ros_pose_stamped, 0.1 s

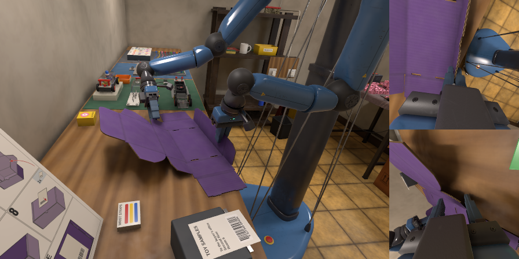R 579 -151 39, 0 75 -67, 0 -67 -75, 49. L 399 67 50, 1 -26 -97, -100 0 -2, 7. Base. Camera 752 641 441, -35 -80 -48, -93 37 7
right_pose: {position: {x: 0.5793, y: -0.1511, z: 0.0387}, orientation: {x: -0.913, y: 0.000, z: -0.001, w: 0.409}}
right_gripper: {position: 0.0495}
left_pose: {position: {x: 0.3991, y: 0.0668, z: 0.0497}, orientation: {x: 0.699, y: -0.703, z: 0.097, w: 0.087}}
left_gripper: {position: 0.0073}
base: {forward: 0.0000, left: 0.0000, turn_left: 0.000}

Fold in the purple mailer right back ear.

right_pose: {position: {x: 0.5691, y: -0.1388, z: 0.0534}, orientation: {x: -0.913, y: 0.001, z: 0.000, w: 0.409}}
right_gripper: {position: 0.0492}
left_pose: {position: {x: 0.3981, y: 0.0670, z: 0.0435}, orientation: {x: 0.700, y: -0.702, z: 0.093, w: 0.093}}
left_gripper: {position: 0.0003}
